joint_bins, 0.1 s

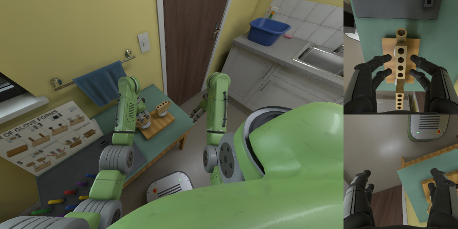R joints 26 -41 95 65 105 165 -11, 381 -343 218, 0 0 -100, 0 100 0, 126, tips 18 -74 147, 18 74 147, -18 74 147, -18 -74 147. L joints -22 7 61 45 119 149 -19, 529 14 191, 0 0 -100, 94 34 0, 40, tips 19 28 147, 18 -28 146, -18 -28 147, -18 29 146. Torso joints 729. Base. Camera 99 -26 803, 51 -19 -84, -36 -93 0

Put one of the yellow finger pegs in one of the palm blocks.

128 128 128 128 128 128 128 255 128 128 128 128 128 128 128 128 128 128 128 128 128 128 130 127 127 130 127 81 128 128 128 128 128 128 128 128 128 128 128 128 128 128 128 128
